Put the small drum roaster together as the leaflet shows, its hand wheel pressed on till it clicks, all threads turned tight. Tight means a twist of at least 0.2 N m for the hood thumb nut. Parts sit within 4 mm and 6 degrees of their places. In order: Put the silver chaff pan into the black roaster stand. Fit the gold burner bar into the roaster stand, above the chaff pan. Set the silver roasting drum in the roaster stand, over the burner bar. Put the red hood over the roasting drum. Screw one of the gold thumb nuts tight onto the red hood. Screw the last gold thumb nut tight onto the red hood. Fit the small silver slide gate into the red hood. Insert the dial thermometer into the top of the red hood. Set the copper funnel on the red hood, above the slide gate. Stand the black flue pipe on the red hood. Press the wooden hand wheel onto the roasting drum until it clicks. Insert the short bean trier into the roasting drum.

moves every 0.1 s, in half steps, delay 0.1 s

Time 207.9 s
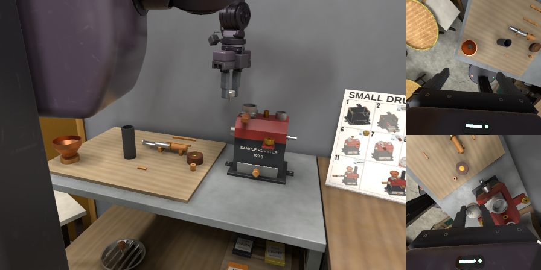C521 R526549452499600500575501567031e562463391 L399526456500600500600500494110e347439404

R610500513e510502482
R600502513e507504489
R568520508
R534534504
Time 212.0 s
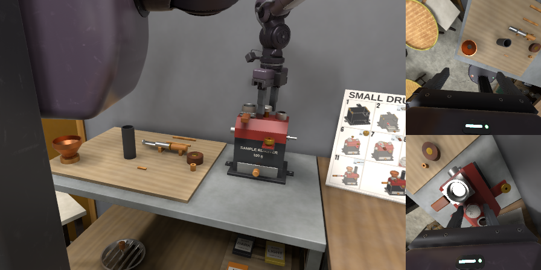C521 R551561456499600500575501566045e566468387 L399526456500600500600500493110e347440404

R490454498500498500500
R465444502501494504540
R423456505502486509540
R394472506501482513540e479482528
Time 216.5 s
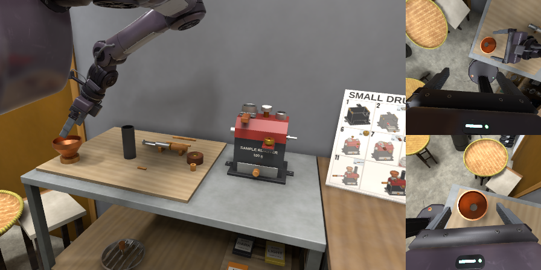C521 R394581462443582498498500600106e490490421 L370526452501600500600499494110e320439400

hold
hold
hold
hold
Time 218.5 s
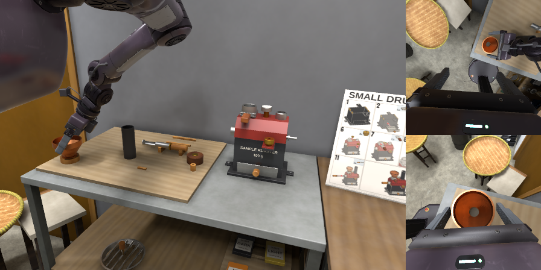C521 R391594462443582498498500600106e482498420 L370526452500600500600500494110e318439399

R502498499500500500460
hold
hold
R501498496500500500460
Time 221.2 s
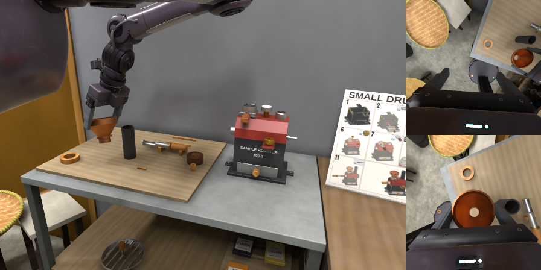C521 R429571449466593513558509581089e514482410 L370526452500600500600500494110e318439399

R623460483491558484500e554472453
R625460492495558485500e551474450
R626460496499558485500
R626460496503558486500
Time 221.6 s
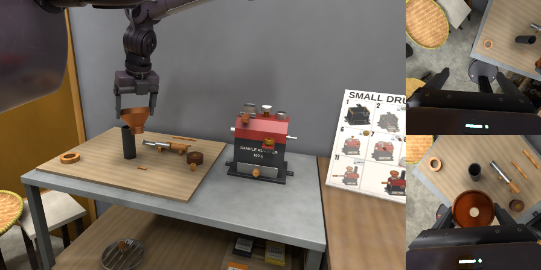C521 R456562447485597520587504548089e527475399 L370526452500600500600500494110e318439399

R624458498505558487500
R623458500507558487500
R625460509512558491500e529486447
R623460516516558493500e524482448
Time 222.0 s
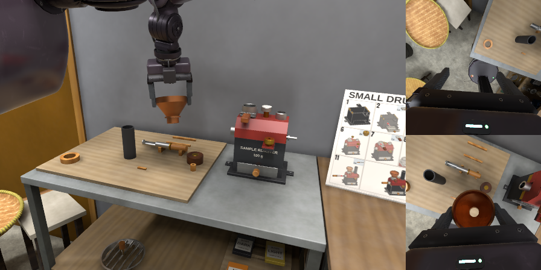C521 R484553447504596528600494506089e537473386 L370526452500600500600500494110e318439399

R622460524520556494500e522492452
R621460528522554493500e518502459
R621460528522554493500e514506468
R621460528522556495500e507500479
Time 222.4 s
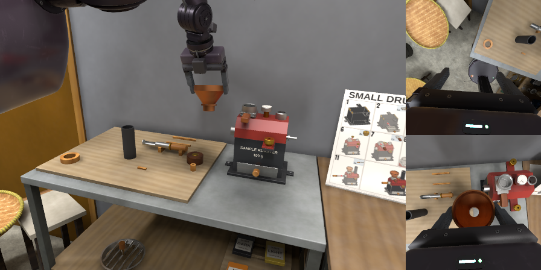C521 R511545453522590537593493463089e543471373 L370526452500600500600500494110e318439399

R619460526522554495500
R611464524522550493500
R583492515515538495500
R545520508509522498500
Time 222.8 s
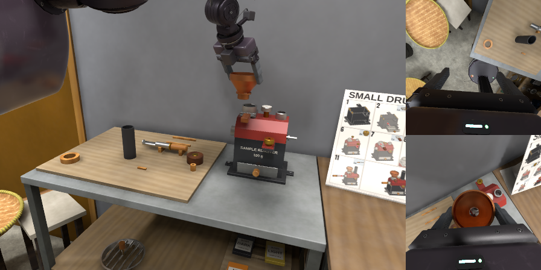C521 R537538459540583538571499429089e544472368 L370526452500600500600500494110e318440399

R518518504505510497500
R502504500
hold
hold
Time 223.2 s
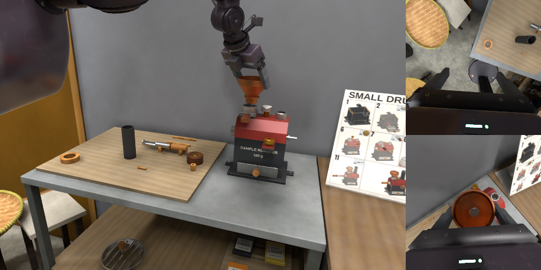C521 R541541460544582538566500425089e544473369 L370526452500600500600500494110e318439399

hold
hold
R496498499
R494496499
R494496499
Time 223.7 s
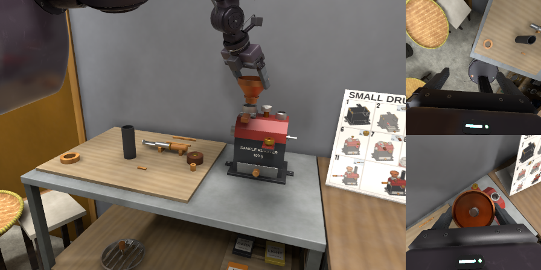C521 R541541460543582538566500425089e544473369 L370526452500600500600500494110e318439399

hold
hold
hold
R498498500
R497500503500498500500
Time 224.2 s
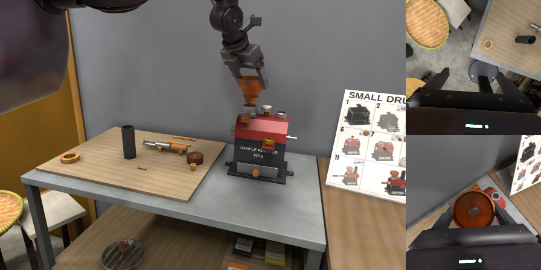C521 R540541460543582538566500425089e544473369 L370526452500600500600500494110e318439399

R495502505
R496500501500498500500
R499500498
R499502498
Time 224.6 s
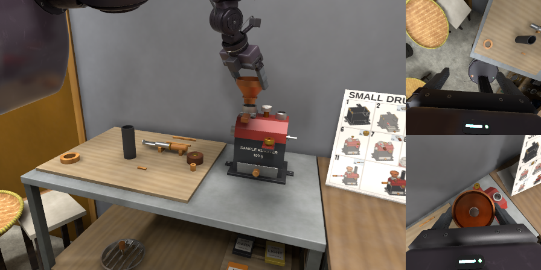C521 R540542461543582538567500426089e544473370 L370526452500600500600500494110e318439399

R499506498
R499508498
R499508498
R497508497
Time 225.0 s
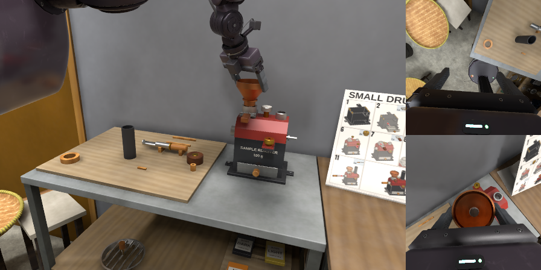C521 R540544461543582538567500426089e544474370 L370526452500600500600500494110e318439399

R497508497
R497506497
R499506498
R499508498
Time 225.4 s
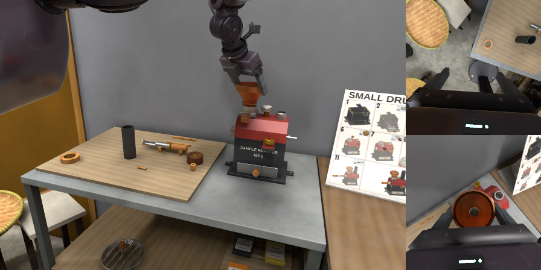C521 R540546461543582538567500426089e544474370 L370526452500600500600500494110e318439399

R499508498
hold
hold
R497498497500500500513
hold
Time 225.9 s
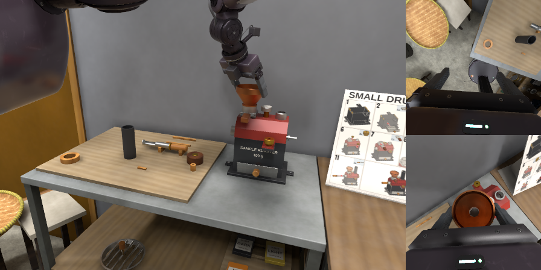C521 R540548462543582538567500426089e544475371 L370526452500600500600500494110e318439399

hold
hold
hold
hold
R497488497
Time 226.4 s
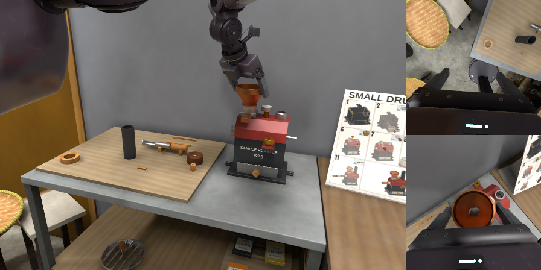C521 R540548461543582538567500426102e544475371 L370526452500600500600500494110e318439399

R495460497500500502500
R478440499499504506500
R436446503499508514500e481460537
R397462509497512524460e466438556
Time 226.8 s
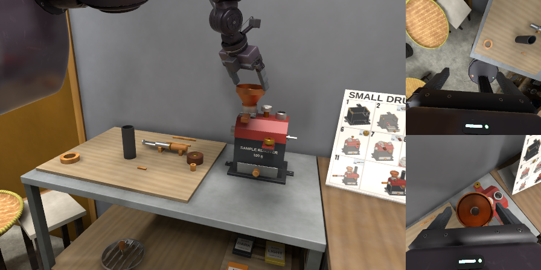C521 R538540461541583537566501425102e544473371 L370526452500600500600500494110e318439399

R380472511493514529460e457432562
R374480512493516529460e451440560
R373488509493516531500e448450558
R371494509493518531500e446460555
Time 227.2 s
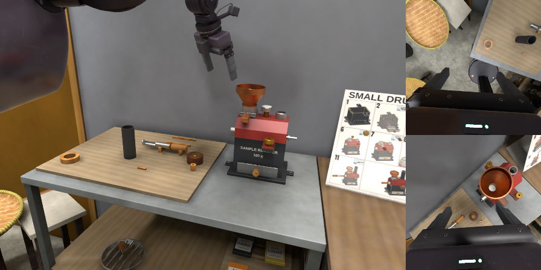C521 R513534464527591531557511418102e535459383 L370526452500600500600500494110e318439399

R373498509493518531470e442464554
R373504507491516531500e445478553
R375510510489518530500e448500556
R381530509487518530500e452520557
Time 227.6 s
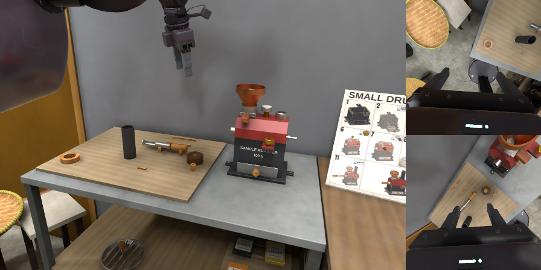C521 R485534467509597522542517411062e523451394 L370526452500600500600500494110e318439399

R400562506485518529500
R419588504483518527500
R428600502484518525500
R430600502486518525500
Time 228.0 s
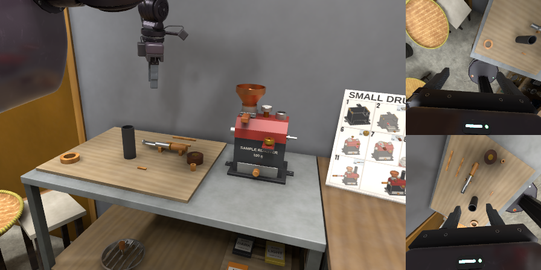C521 R461547468490599510525512404058e515459406 L370526452500600500600500494110e318439399

R432600503485518527500
R434594503486518525500
R446578502489514520500
R461556501492510515500
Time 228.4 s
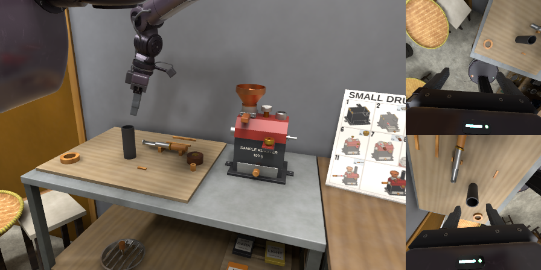C521 R445569469472596500509503400058e509476413 L370526452500600500600500494110e318439399

R484528498496506507500
hold
hold
hold
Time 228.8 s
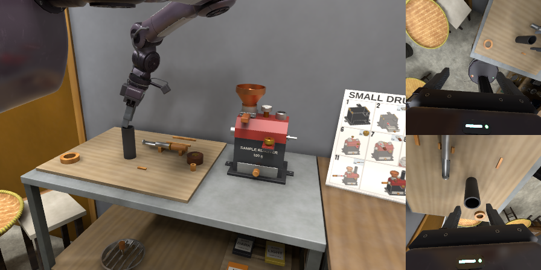C521 R440577470466594498504499400058e506482415 L370526452500600500600500494110e318439399

R500498498
hold
hold
R502498499
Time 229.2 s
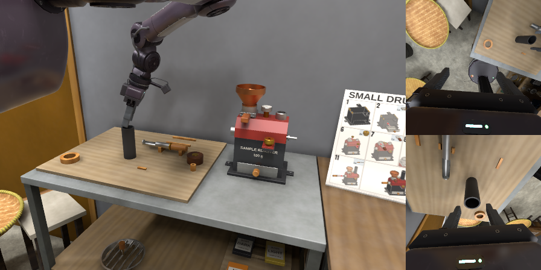C521 R440577470466594498504500400058e506482415 L370526452500600500600500494110e318439399

hold
R503498497
hold
R500500498
R499514498
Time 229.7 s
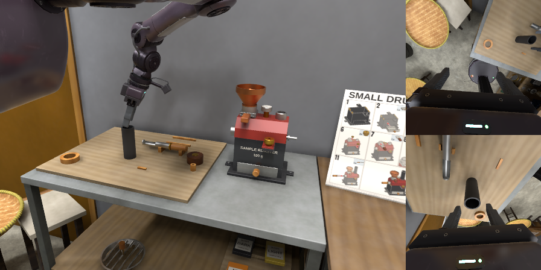C521 R440577470466594498504500400058e506482415 L370526452500600500600500494110e318439399

R499536498
R498546500
R496546499
R497538497
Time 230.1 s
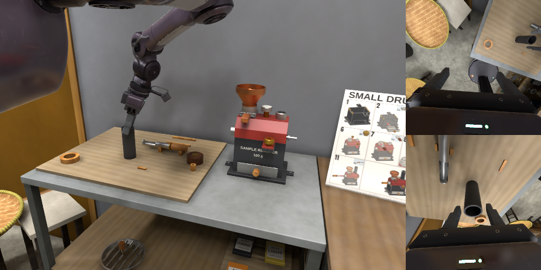C521 R440585470466594498504500400058e505486415 L370526452500600500600500494110e318439399

R497530497
R497516495
R499504498
hold
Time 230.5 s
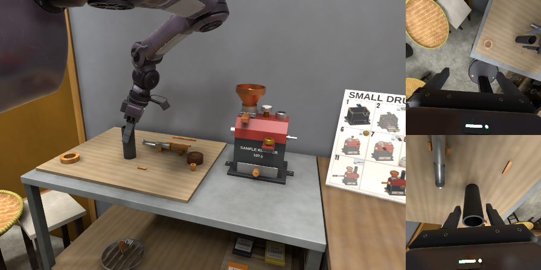C521 R439590470466594498504500400058e502490416 L370526452500600500600500494110e318439399

R501498496502500500460
R501498496502500500460
R502498499500500500460
hold
R500498498500500500460
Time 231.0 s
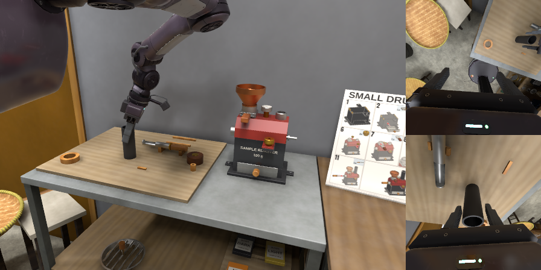C521 R439590470466594499504500400047e503490416 L370526452500600500600500494110e318439399

R499498496500500500490
R499498496500500500490
R500498498500500500490
hold
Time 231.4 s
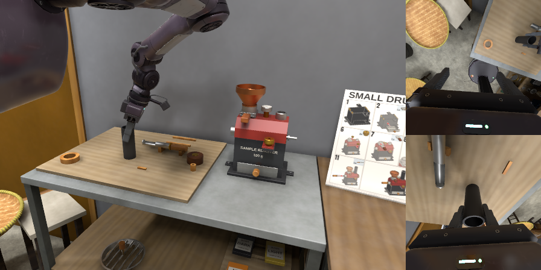C521 R439590470466594498504500400041e502490416 L370526452500600500600500494110e318439399

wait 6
R501498496
hold
hold
R515470499500502498500
R532442503500504498500
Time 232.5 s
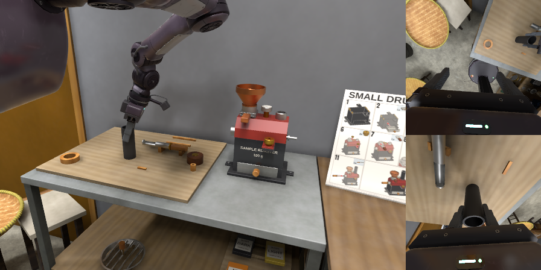C521 R439590470466594498504500400041e502490416 L370526452500600500600500494110e318439399

R561432510499508496500e527454490
R588436512496510491500
R601440515496512491500
R605446516498514491500
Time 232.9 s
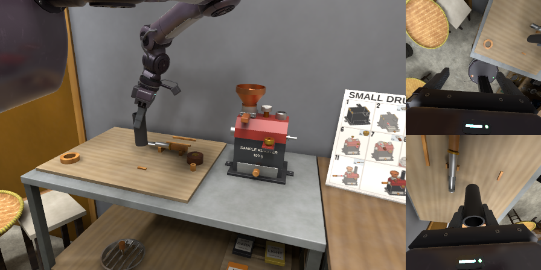C521 R452577472470595499499499400041e509481413 L370526452500600500600500494110e318439399

R608448519500516492500
R607448519500516492500
R605448518502516492500
R607448519504518493500e514470485
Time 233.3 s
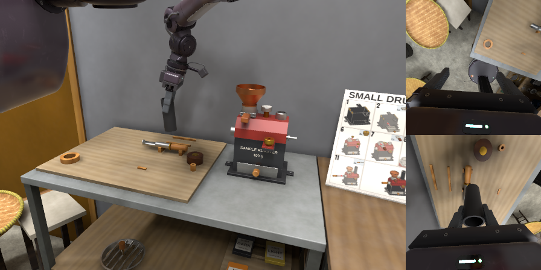C521 R476566477476597502487498401041e517474408 L370526452500600500600500494110e318439399

R607452519505520495500
R607452519507522497500
R607454517511524498500
R607454517512526501500
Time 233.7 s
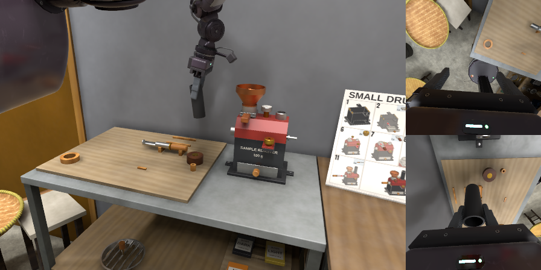C521 R500555482480598509472503404041e522469402 L370526452500600500600500494110e318439399

R608454513512526501500
R607454506510528500500
R607456498510528500500
R609456492510528500500
